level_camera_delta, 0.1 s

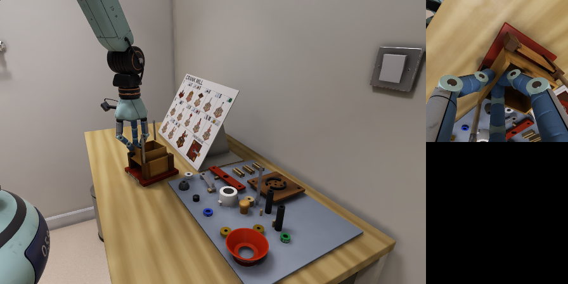R -232 317 716, 0 100 -1, 73 1 68, 0, tips 0 -11 146, 5 4 145, -5 4 146. Base. Camera 428, 1 39 92, 100 -3 0

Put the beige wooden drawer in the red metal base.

R501516500500500500528t500525484i472483475m528483474 B500500500
